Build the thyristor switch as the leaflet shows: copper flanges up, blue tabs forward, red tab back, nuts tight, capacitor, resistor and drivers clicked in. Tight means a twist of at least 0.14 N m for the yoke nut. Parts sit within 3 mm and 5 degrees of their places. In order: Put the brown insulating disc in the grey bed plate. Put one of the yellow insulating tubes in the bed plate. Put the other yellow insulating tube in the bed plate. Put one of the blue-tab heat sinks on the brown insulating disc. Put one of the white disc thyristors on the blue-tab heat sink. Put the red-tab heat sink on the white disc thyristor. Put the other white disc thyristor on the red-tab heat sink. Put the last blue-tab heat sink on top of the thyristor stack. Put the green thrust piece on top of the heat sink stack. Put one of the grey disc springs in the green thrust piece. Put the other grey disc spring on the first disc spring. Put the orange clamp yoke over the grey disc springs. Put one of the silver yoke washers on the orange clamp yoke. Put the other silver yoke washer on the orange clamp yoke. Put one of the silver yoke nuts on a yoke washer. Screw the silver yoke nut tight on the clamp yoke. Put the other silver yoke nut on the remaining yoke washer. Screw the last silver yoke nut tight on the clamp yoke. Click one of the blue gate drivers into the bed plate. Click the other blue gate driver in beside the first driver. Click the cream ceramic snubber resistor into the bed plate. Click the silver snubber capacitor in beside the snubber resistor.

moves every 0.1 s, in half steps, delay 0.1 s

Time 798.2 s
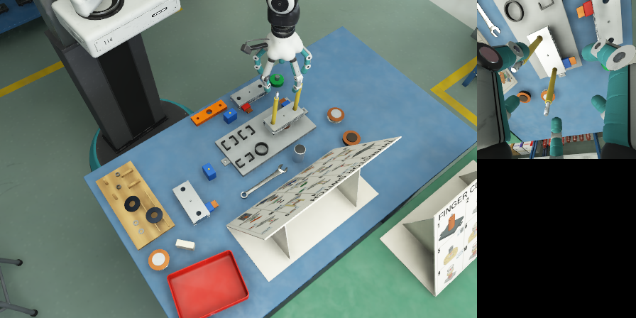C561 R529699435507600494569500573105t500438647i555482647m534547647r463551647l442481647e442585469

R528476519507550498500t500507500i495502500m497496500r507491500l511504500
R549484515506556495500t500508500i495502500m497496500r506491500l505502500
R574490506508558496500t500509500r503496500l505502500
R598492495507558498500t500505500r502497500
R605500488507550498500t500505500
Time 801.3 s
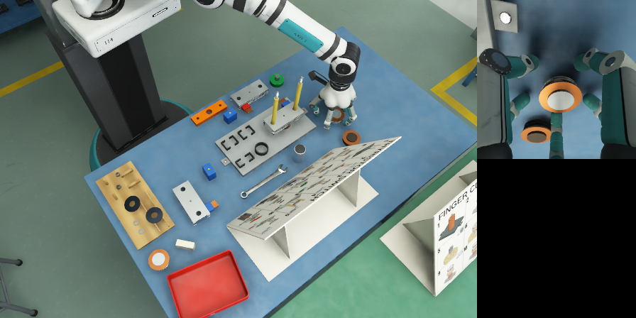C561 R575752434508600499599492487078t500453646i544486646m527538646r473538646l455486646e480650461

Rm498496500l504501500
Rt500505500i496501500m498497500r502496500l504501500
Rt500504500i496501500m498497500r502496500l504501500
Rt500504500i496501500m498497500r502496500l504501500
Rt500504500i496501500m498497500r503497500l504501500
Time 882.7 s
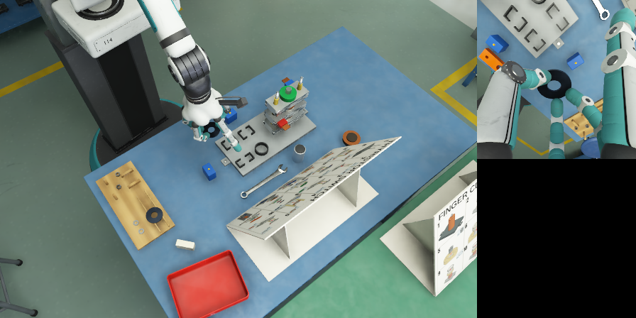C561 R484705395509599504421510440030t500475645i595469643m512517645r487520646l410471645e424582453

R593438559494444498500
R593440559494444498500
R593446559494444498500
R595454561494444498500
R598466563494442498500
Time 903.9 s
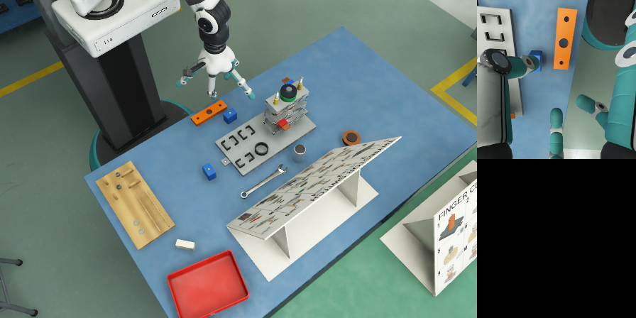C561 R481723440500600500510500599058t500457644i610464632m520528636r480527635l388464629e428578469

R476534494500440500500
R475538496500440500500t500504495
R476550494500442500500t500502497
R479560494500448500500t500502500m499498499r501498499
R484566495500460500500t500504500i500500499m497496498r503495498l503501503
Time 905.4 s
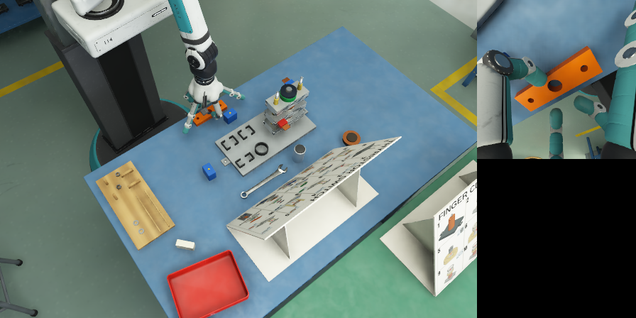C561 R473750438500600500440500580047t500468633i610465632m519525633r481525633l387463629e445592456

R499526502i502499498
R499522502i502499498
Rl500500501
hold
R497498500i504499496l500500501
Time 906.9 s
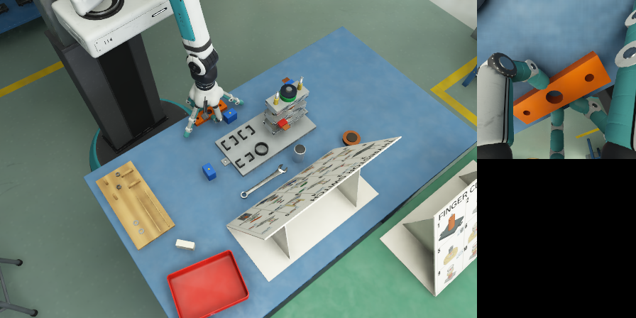C561 R473756438500600500441500580034t500473632i608465633m513521632r487521632l394466635e448596454

Ri493502505m493485490r507486490l504501503
Ri494502505r506485490l504501503
Ri494502504r505485490
R496498499500500500500
hold
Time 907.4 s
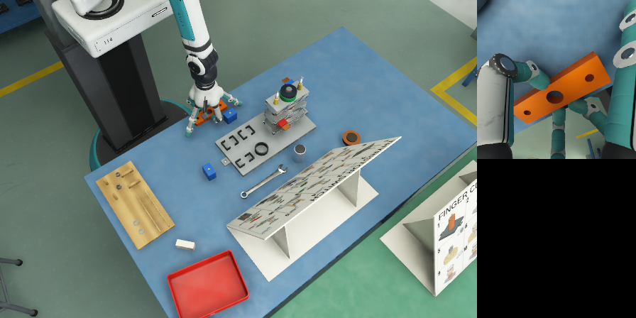C561 R473756438500600500441500580034t500474633i603466637m512521633r489521632l397467637e448595454

R497500500t500517488i494502504m495484489l504501503
R499488502
R499466502
R503436500i494502504r504484490
R507410498i494502504m496484489
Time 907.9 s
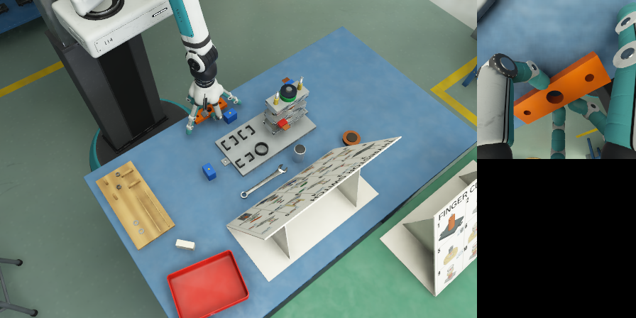C561 R473749438500600500441500580034t500474633i598468641m512521632r489521632l400467640e443590457

R518396496
R531394493
R546400490
R558408487t500518487r503484490
R569416485
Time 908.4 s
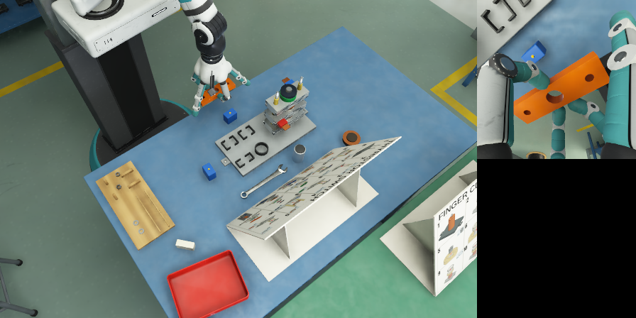C561 R482724437500600500441500580033t500473633i593470644m512521632r489521632l400468640e430580466

R578426484i501500499m497484490r502484491
R583436484
R589444483
R593446481i498501501
R595450482
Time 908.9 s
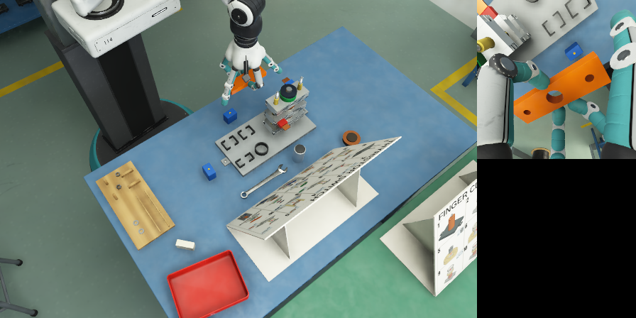C561 R505707432500600500441500580033t500474633i593470643m512521633r489521632l400468640e432580468

R593454484
R589458483i498500501m498483490r501484491
R578472484
R560494488500498500500
R539512492
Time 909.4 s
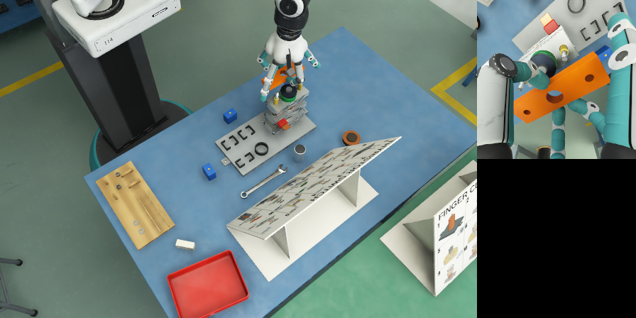C561 R531698427499600500440499580033t500473633i591470645m512521633r488521632l400468640e447591464

R518522496
R503520500
Rm499483490r500484491
hold
hold
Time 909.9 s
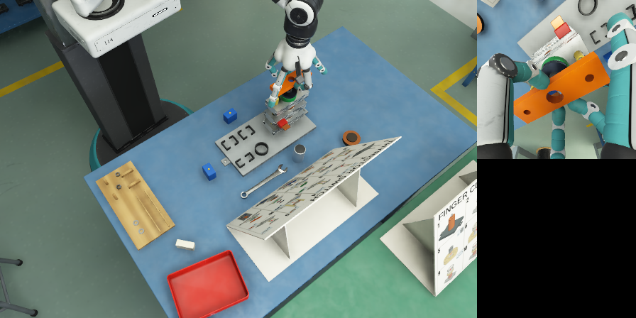C561 R534702427499600500440499580033t500473633i591470645m512521633r488521632l400468640e450594463

hold
R496496499
R496498499501502498500t500518486m500483490
R496500499
R497502500501500498500m501483490r499484492
R497506500
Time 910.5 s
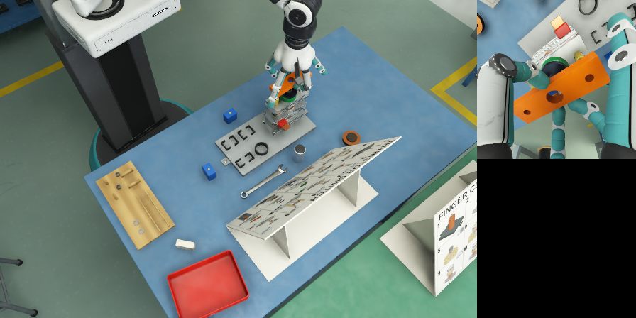C561 R534703427500600501441499580033t500473633i591470645m512521633r488521632l400468640e450594462

R496506499
R496506499
R497506500
R497506500
R497506500m502483491r498484492
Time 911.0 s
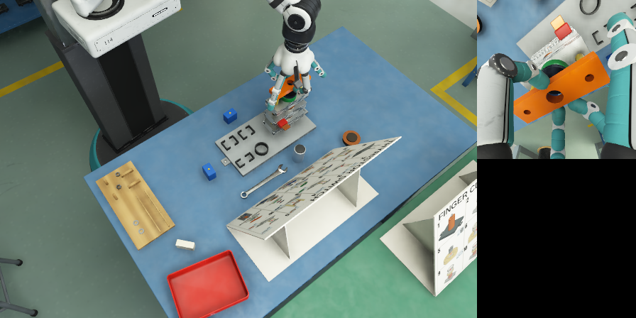C561 R534707427500600501440499580033t500473633i591470645m512521633r488521632l400468640e451595462

R497506500
R497506500
R497506500
R497506500
R497506500r497484492
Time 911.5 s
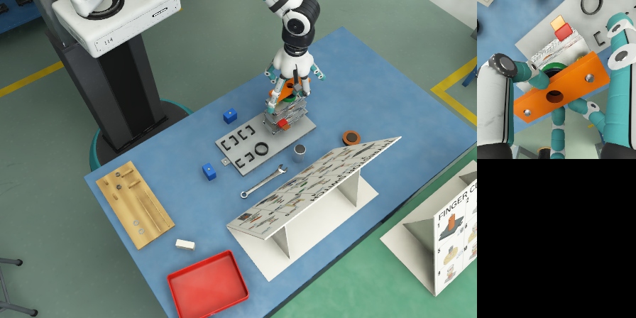C561 R534709427500600501440499580034t500473633i591470645m512521633r488521632l400468640e452596462

R496506499
R496504499
hold
R497496500t500519486m503483491
hold
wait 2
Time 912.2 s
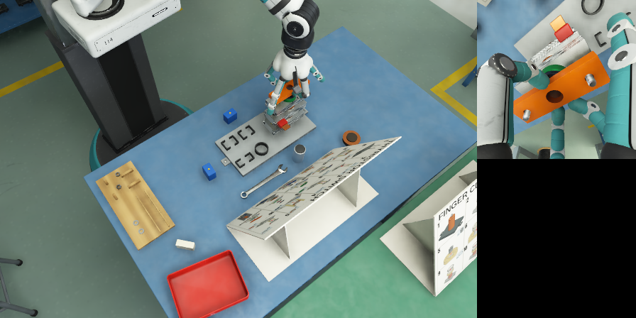C561 R534711427500600501440499580034t500473633i591470645m512521633r488521633l400468640e453596461

Rr496484493
hold
R497498500t500510494m500491496r500492497
Rt500501500m499500500r501500500
Rt500499500m500501500r500501500
Rm501501500r499501500
Rt500499500
Rt500499500m502501500r498501500
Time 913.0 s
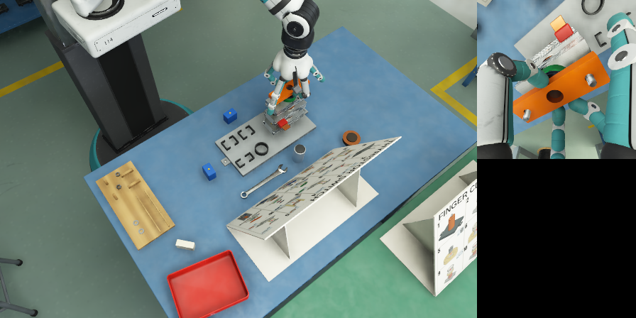C561 R534711427500600501440499580037t500471634i591470645m513522633r487522633l400468640e453596461

Rt500495499m503504499r497503499
Rt500495499m503503500r497503500
Rt500497499i504499498m503503500r497503500l498499498
Rt500501500i512496492l494498495
Ri516495489m502500500r498500500l491497493
Rt500502500i516495489l491497493
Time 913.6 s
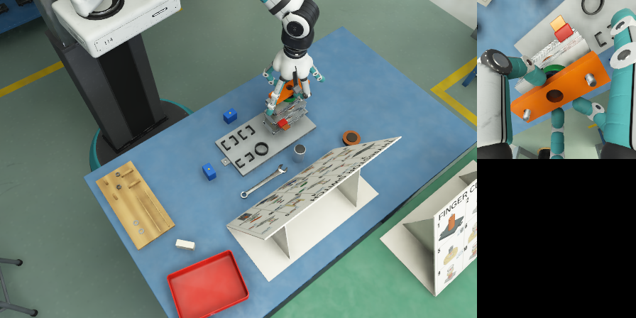C561 R534711427500600501440499580046t500468633i600467639m517525633r483525633l399467639e453596461

Ri512496491l493498495
Rt500501500i507498494r499500500l493498493
Ri503499497l495499496
R497484500i502499498
R497464500i502499498l497499498
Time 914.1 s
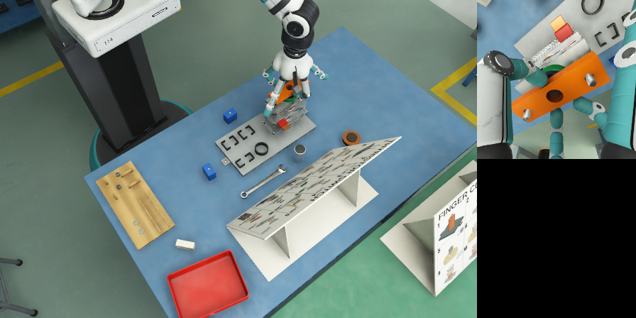C561 R534710427500600501440499580045t500469633i609464632m517525633r482525633l391465633e452596461

R494442498500504500500t500502500i503499497m498497500r502497500l496499496
R489424494502512501500t500505500m496494500r504494500l497499497
R480430487502524501500t500508500m494491500r506492500
R472452478500536500500t500506500m497495500r503496500
R465478473500550500500t500505500m497495500r503496500
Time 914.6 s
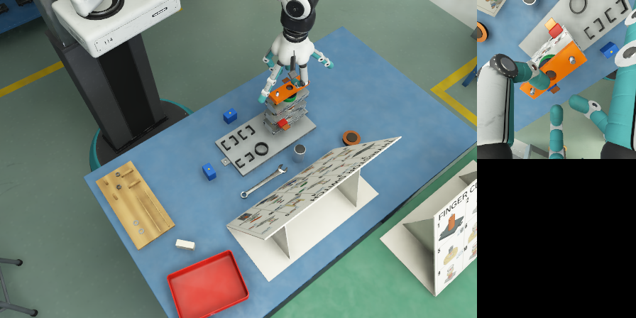C561 R530694424500600501455499590029t500476633i610464632m513518633r487518633l387464629e445590463

R458498470499560502500t500504500r503496500
R454510467499562502500t500504500
R454518467502564501500t500503498i502500498m497496498r502497498l501500501
R454520467502564501500t500501500i503499497m499499500r500499500l500499500
R456520466499564502500t500501500i504499496
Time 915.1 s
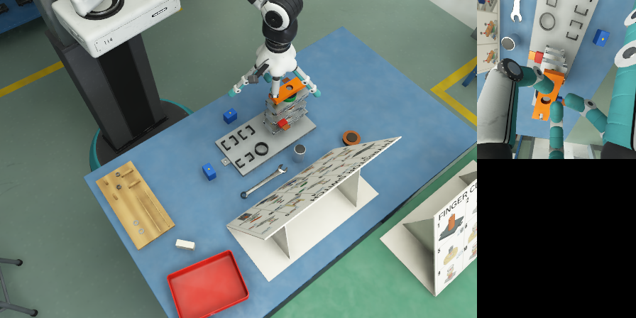C561 R519697415500600502514498599020t500481632i610464632m510514632r489514632l387463629e440587460

R454520467499564502500i504499496
R454520467499564502500l500501500
R454520467500564500500l500501500
R454520467500564500500
R453520466499564502500
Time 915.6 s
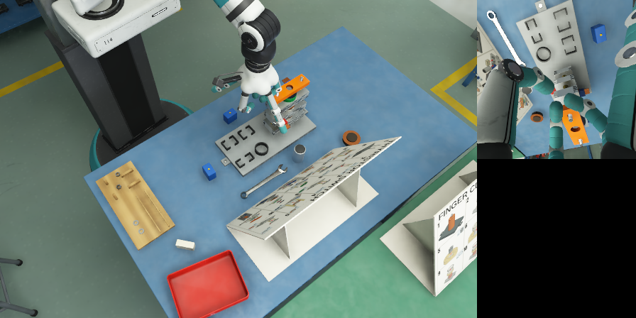C561 R507703406500600502569499572020t500482632i610464632m510514633r489515633l387464629e437587456

R454520465499562502500
R454520467500562500500
R454520467500564500500
R454520467499564502500
R454522467499564502500
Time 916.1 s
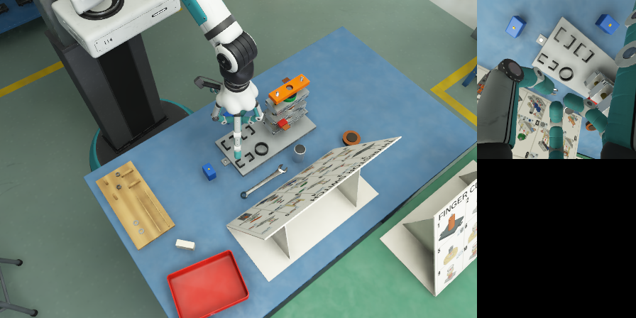C561 R496709397500600501597499525020t500482632i610464632m510514633r489515633l387464629e434587452

R456520466500564500500
R456520466500564500500
R454520467499564502500
R454520467499564502500
R454520467500564500500
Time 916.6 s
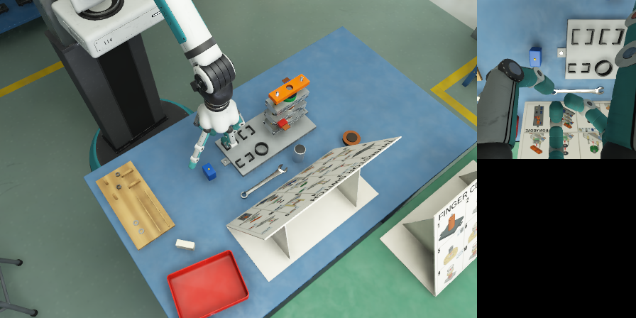C561 R483716387500600501591500458020t500482632i610464632m510514633r489515633l387464629e431588446

R454522467500564500500
R454522467500564500500
R456520466499564502500
R456520466499564502500
R454520467500564500500
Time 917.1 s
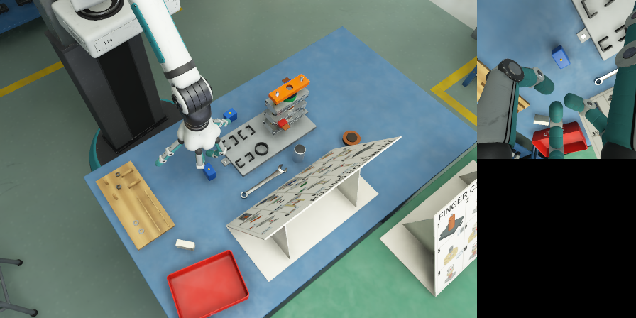C561 R471722378500600501550501413020t500482632i610464632m510514633r489515633l387464629e428591439

R454520467500564500500
R456520466499564502500
R454522467499562502500
R454520467500562500500
R454520467500564500500
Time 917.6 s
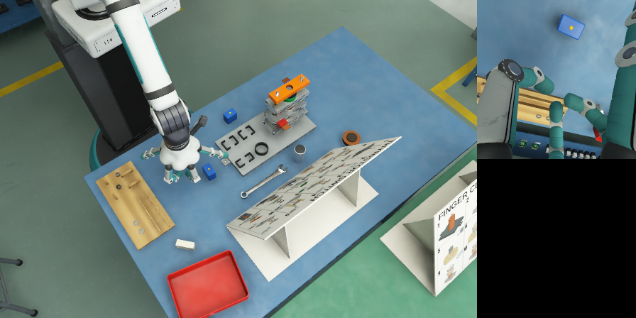C561 R459728368500600501490501400020t500482632i610464632m510514633r489515633l387464629e424595432

R456520469497564500500
R456520469497564500500
R456522469500564500500
R456522466500564500500
R456520466499564502500
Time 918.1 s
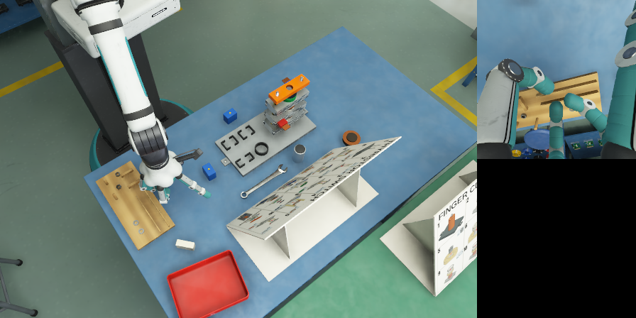C561 R447735359500600501434501425020t500482632i610464632m510514633r489515633l387464629e420600425

R456520469499564502500
R456520469500564500500
R456520469500564500500
R456520469499564502500
R458520470497562500500
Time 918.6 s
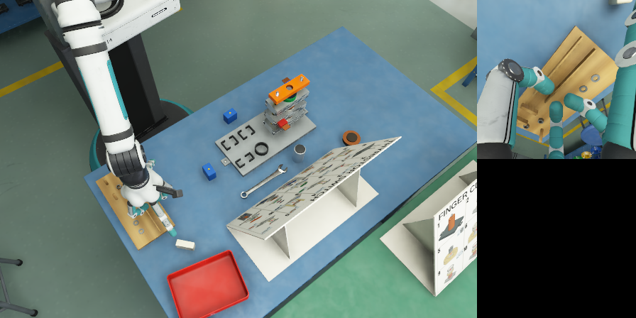C561 R435741350500600501403500478020t500482632i610464632m510514633r489515633l387464629e415606418

R462518471497558500500
R465518473500552500500
R467516477500546500500
R473518482499538502500
R483520489497524500500
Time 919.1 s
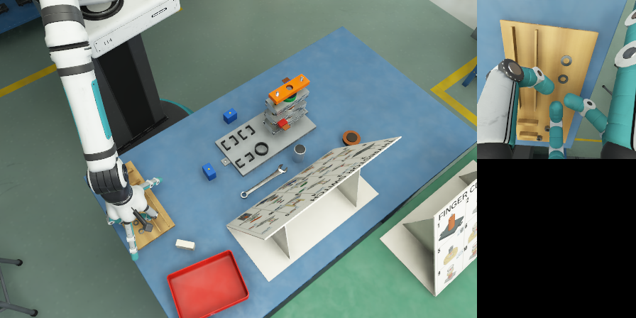C561 R426746342500600501403500525020t500482632i610464632m510514633r489515633l387464629e411612413

R491518495498512499500
hold
hold
hold
hold
hold
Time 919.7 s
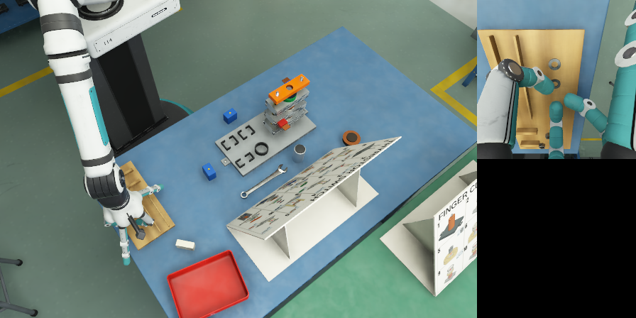C561 R425749341500600500405500530020t500482632i610464632m510514633r489515633l387464629e410614412

R502498504
hold
hold
hold
R499512502
R499524502500502500500
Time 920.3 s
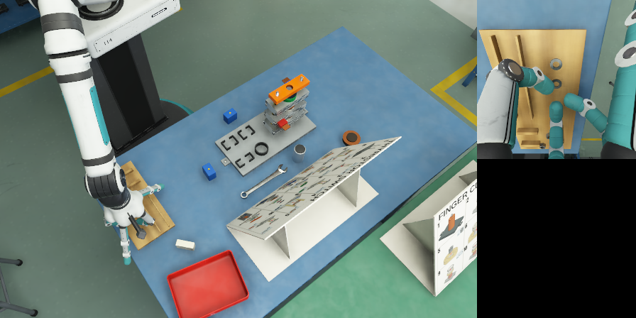C561 R425749342500600500405500530020t500482632i610464632m510514633r489515633l387464629e410614411

R499526502
R500518500499500502500
R500510503
hold
hold
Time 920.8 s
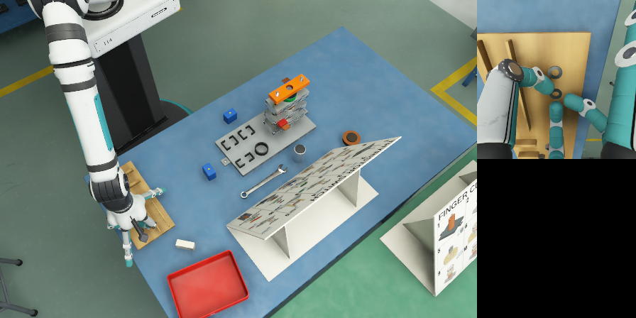C561 R425754342500600500405500531020t500482632i610464632m510514633r489515633l387464629e411617410

Rt500501500i503499497m499499500r501499500
Rt500505500m497496500r503496500
hold
Rt500505500m497496500r503496500
Rt500505500m497496500r503496500
Rt500505500m497496500r503496500
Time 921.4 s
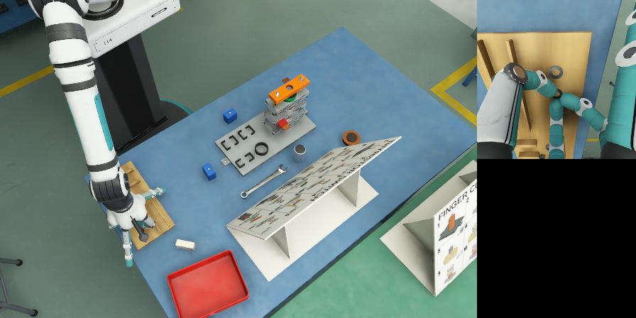C561 R425754342500600500405500531010t500487633i611464631m507510633r492511633l387464629e411617410

Rt500501499i502499498m499499499r501499499l501500501
Rt500503496i499500500m498497496r502497496l505501504
Ri496501503l506502505
Rt500503497i495502505l506502505
Ri496501503r502498498l506502505
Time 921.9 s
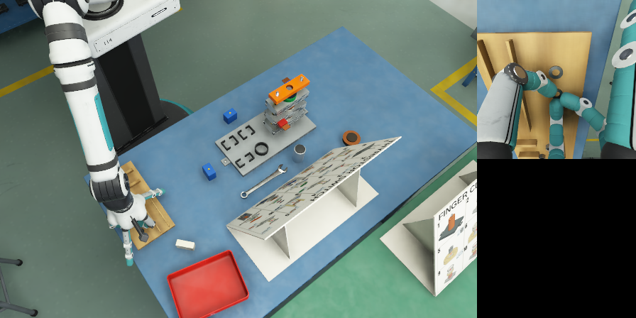C561 R425755342500600500405500531010t500487632i606466635m507510632r492511632l392465633e411617410

Ri498501501m498498498l506502505
Ri498501501l506502504
R499498502i496501503l506502504
R500482503i494502504l506502504
R505466506500498500500l506502504
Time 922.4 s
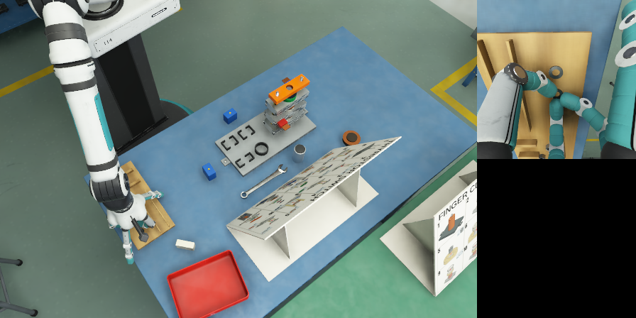C561 R425753342500600500405500531010t500487632i600467639m508510632r492511632l401468640e411616410

R524458521500494500500i497501502l506502503
R546458538500490500500i498501501
R567456554500484500500
R579454564500482500500
R586454569501480498500i498500501
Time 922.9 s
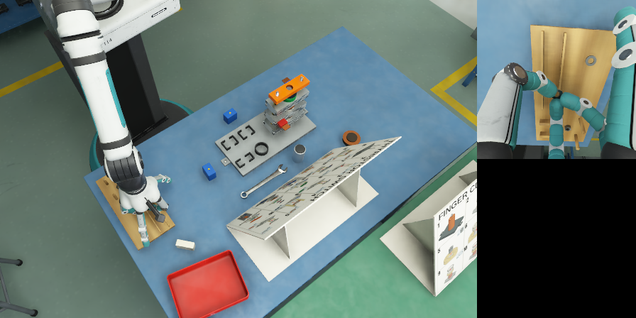C561 R440742353499600499402500520010t500487632i596469642m508510632r492511632l407470643e417605420

R587454570501480498500
R587454570502480501500
R587454570502480501500
R589454569501480498500
R587452570501480498500
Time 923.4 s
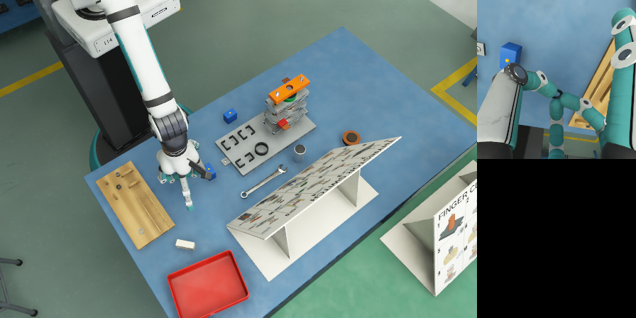C561 R464729372499600499400499500010t500487632i595469643m508510632r492511632l407470643e427595434

R586452569501478498500
R586454569501478498500
R586454569503480500500
R589454569501480498500
R587454567501480498500
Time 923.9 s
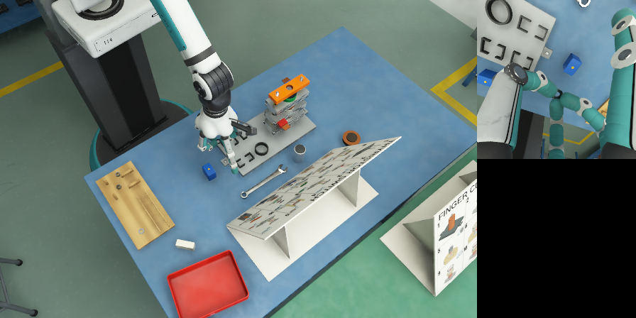C561 R489717391500600499402500480010t500487632i594469643m508510632r492511632l407470643e434589447

R586452569501480498500
R586452569501480498500
R586454569500480500500
R587454567500480500500
R586454569501480498500
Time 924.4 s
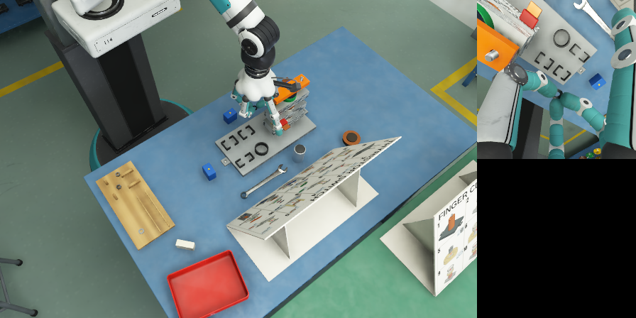C561 R514704410499600499408499461010t500487632i594469643m508510632r492511632l407470643e441588457

R584454568501480498500
R584458568501478498500
R583472566501480498500
R575488560501482498500
R557512547501486498500
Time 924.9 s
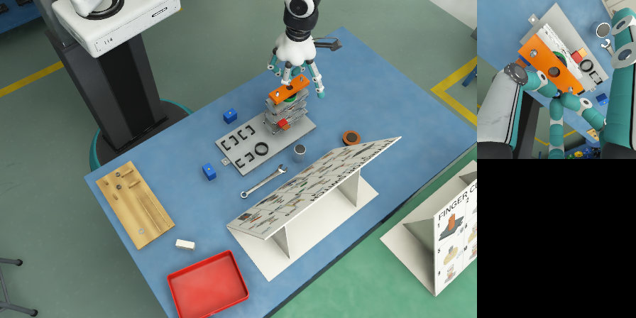C561 R538696428500600499417500444010t500487632i594469643m508510632r492511632l407470643e450593464

R538532532501490498500
R519538517
R507532508500498500500
R499516502
hold
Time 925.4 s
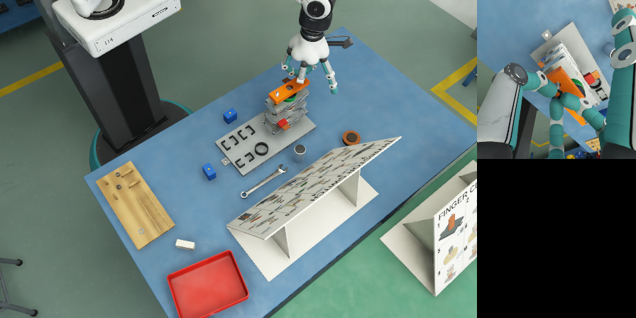C561 R544704433499600500420499440010t500487632i594469643m508510632r492511632l407470643e456599465

hold
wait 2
R496498499
R494498498
hold
hold
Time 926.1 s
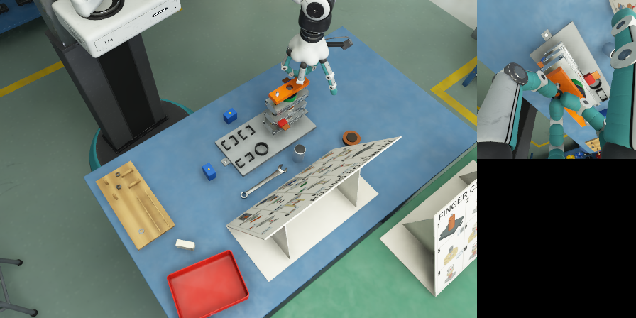C561 R543704433500600500420500440010t500487632i594469643m508510632r492511632l407470643e456598464

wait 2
R497500500
R497502500501500498500
R497506500
R497506500
R497508500
